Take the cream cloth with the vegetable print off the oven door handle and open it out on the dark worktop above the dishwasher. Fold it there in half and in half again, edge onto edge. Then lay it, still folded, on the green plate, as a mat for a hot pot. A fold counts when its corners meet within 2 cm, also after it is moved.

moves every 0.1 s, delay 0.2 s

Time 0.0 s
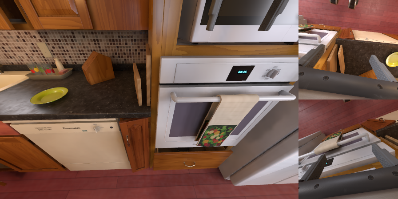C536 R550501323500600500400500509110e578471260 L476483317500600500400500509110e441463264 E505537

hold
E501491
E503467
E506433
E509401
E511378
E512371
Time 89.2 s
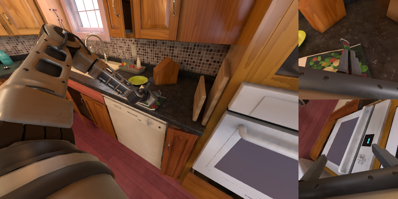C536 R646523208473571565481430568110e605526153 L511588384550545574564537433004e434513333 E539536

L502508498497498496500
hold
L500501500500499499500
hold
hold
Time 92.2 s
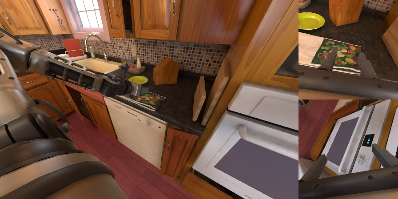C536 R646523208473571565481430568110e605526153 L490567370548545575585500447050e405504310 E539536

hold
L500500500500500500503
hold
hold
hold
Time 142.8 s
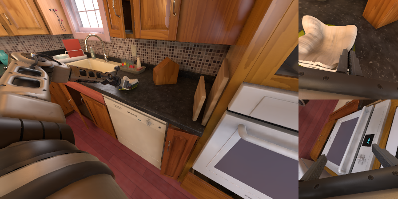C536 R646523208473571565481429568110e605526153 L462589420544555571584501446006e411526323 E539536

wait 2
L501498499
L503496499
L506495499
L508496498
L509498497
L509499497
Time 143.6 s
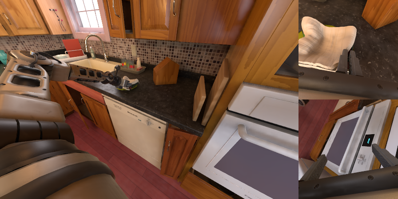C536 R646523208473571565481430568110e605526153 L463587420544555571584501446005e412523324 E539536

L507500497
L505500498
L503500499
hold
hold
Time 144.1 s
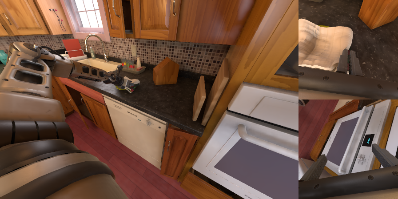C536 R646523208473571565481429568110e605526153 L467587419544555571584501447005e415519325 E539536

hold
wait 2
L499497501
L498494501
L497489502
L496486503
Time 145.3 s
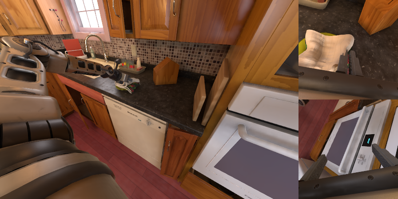C536 R646523208473571565481429568110e605526153 L464577421544555570584501446005e413516322 E539536

L489480507
L489480508
L488480509
L488480509
L488480509
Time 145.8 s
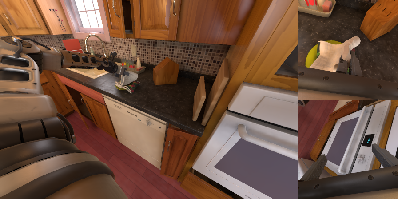C536 R646523208473571565481429568110e605526153 L458566425544555570584501446005e410516321 E539536

L488479509
L487480509
L487481509
L487481509
L487481509
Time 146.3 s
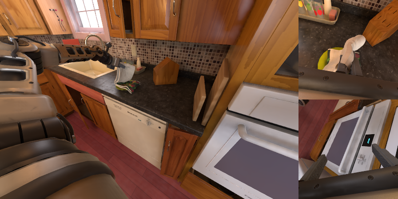C536 R646523208473571565481429568110e605526153 L451555429544556570584500446005e411516321 E539536

L488483508
L492488506
L495492504
L497496503
hold
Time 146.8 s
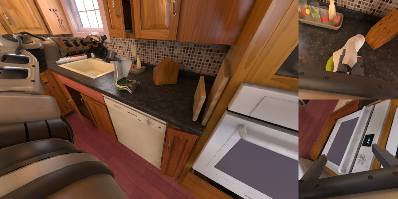C536 R646523208473571565481429568110e605526153 L446548433544556570584501446005e414514323 E539536

hold
hold
hold
hold
hold
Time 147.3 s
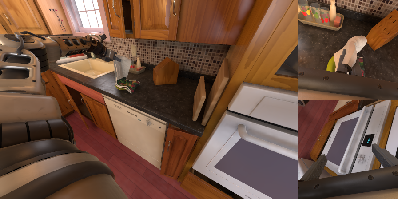C536 R646523208473571565481429568110e605526153 L446547433544555570584501446005e414514323 E539536

hold
hold
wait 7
L498498501500498500500
L495497503500497500500
L491495505501495500500
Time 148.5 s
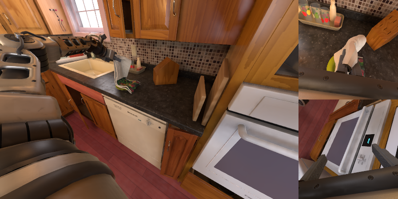C536 R646523208473571565481430568110e605526153 L445547434544555571585500447005e414514323 E539536

L487495507501492500500
L486493508501491499500
L485492508501491499500
L485493508501491500500
L486494508502491500500
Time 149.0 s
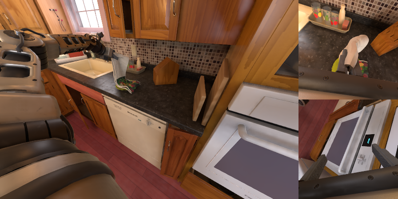C536 R646523208473571565481430568110e605526153 L439544437535554577591500459005e415512323 E539536

L490495506501493500500
L493497503501495500500
L496499501
L499499501
hold
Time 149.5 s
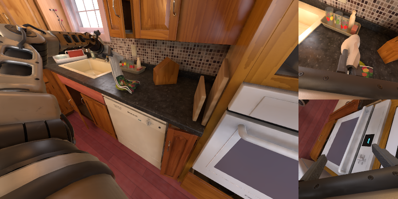C536 R646523208473571565481429568110e605526153 L434542440526552581595501469005e416510323 E539536

hold
hold
hold
hold
hold
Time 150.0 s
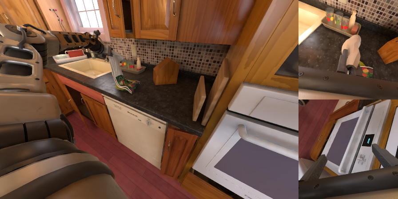C536 R646523208473571565481430568110e605526153 L434542440526552581595501469005e416510323 E539536

hold
hold
hold
L498501501
L496502503501498500500
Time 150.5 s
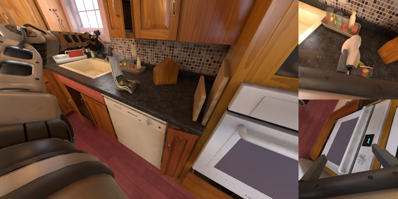C536 R646523208473571565481430568110e605526153 L434542440526552581595501469005e416510323 E539536

L493503505501497499500
L491504506502496499500
L489505508502496499500
L488505509503496500500
L488506509503496500500
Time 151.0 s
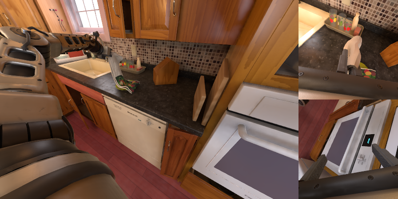C536 R646523208473571565481429568110e605526153 L430544442523550584596501473005e417512325 E539536

L489505508503495499500
L489505508502495499500
L490504507502496500500
L492503505502497500500
L495502504
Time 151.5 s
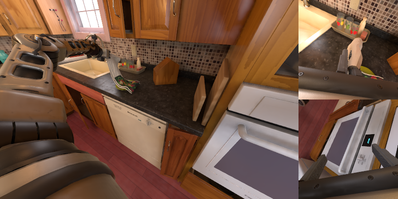C536 R646523208473571565481430568110e605526153 L424547447517546587598501481005e419516327 E539536

L497501502501499500500
hold
hold
hold
hold
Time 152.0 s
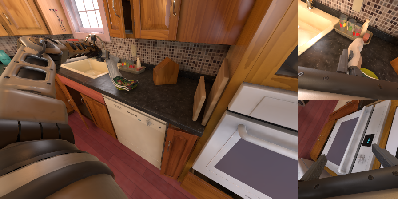C536 R646523208473571565481430568110e605526153 L423547448515545588598501482005e420517327 E539536

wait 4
L499500501
L497500502500499500500
L496500503500498500500
L497500502
L502499499500500500500
L507498496500502500500
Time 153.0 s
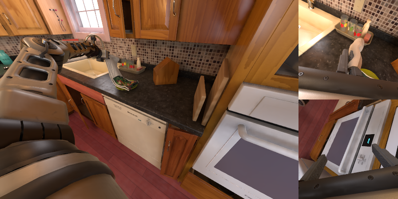C536 R646523208473571565481430568110e605526153 L422547448514545588599501484005e421517328 E539536

L512499491499504500500
L517499488499505500500
L520500486499506500500
L521501486499506500500
L521505486499507502500
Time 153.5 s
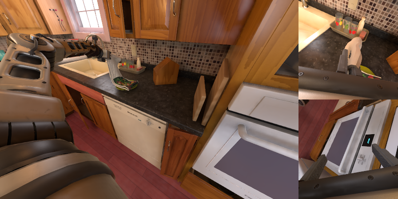C536 R646523208473571565481430568110e605526153 L429547444521546586597501476005e416514324 E539536

L521509486499507503500
L521512486499508504500
L521514486500508504500
L521516486500508505500
L520516487500508505500
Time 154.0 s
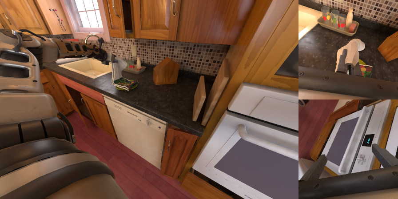C536 R646523208473571565481430568110e605526153 L440552436529548583593506463005e412512321 E539536

L519517488500508506500
L518519488500508506500
L517520488500508506500
L516521489500508505500
L515520490500507504500
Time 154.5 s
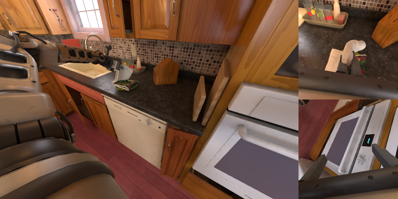C536 R646523208473571565481430568110e605526153 L451562429535552578585516451005e411513320 E539536

L514520491500506504500
L512519491500505504500
L511517492499505503500
L509512495499504502500
L505508496
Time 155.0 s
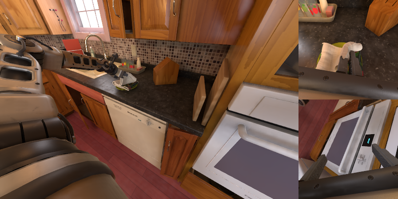C536 R646523208473571565481430568110e605526153 L458572425540555573578521442005e412516322 E539536

L503504498500501501500
hold
hold
hold
L502503498501501501500
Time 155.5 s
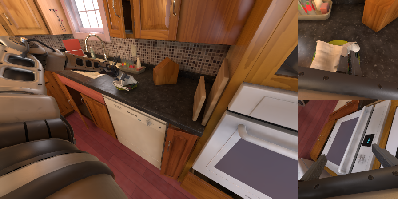C536 R646523208473571565481430568110e605526153 L459575424540556572577522440005e412516322 E539536

L504507497
L506511496502502503500
L508513495502503504500
L509514495502503504500
L508514495502503503500
L507513495501502502500
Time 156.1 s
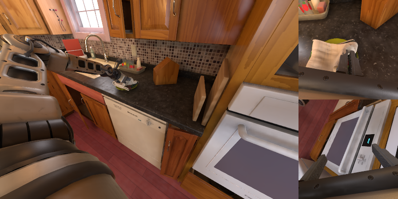C536 R646523208473571565481430568110e605526153 L462580422540556573574527438005e415515324 E539536

L505512496501502502500
L504509497
L503507498
L502504499
hold
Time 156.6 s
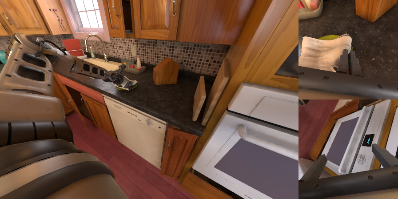C536 R646523208473571565481430568110e605526153 L465586420540556573571531437005e418515326 E539536

hold
L500500500500500501509
hold
L501500500500500500510
L501500499500500500508
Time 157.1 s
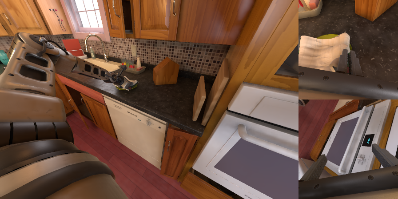C536 R646523208473571565481429568110e605526153 L466586420540556573571532437006e418514326 E539536

L501499499500500500505
L502497497
L501496495
L498493492
L496489490
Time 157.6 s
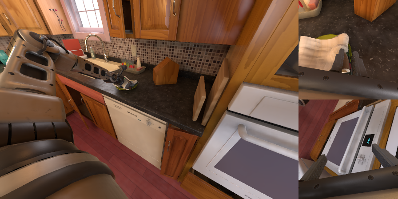C536 R646523208473571565481430568110e605526153 L466585418540556573571531437021e419512326 E539536

L496486488
L495485487500500500509
L494482487
L493479486500500500518
L491475484
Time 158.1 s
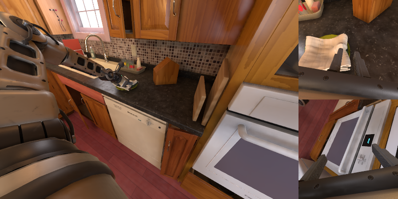C536 R646523208473571565481430568110e605526153 L464578412540556573571531437030e417503320 E539536

L490472483500500500509
L488474486499499498500
L486479489497497494500
L483488493496495490500
L481494497495494487500
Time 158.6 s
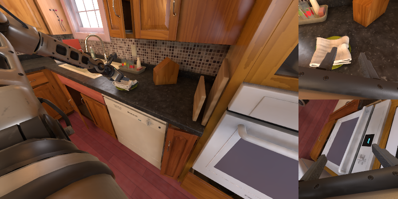C536 R646523208473571565481429568110e605526153 L458564404541555573573528438053e409496309 E539536

L480497499494493486500
L482498500495493487500
L487499499496495490500
L491499500497497493500
L495499500499498496500
